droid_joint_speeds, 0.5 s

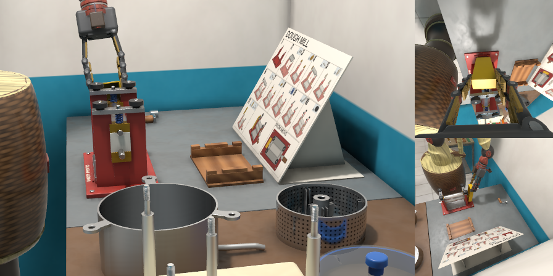R joints -39 -1 44 110 -31 45 160, 359 134 168, 4 -43 -90, 99 -9 9, 57. Torso joints 262. Camera 126 -1412 523, 28 91 -30, 95 -30 -1

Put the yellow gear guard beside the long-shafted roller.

[0.01, 0.00, 0.02, 0.01, -0.02, -0.03, 0.02, 0.64, 0.000]
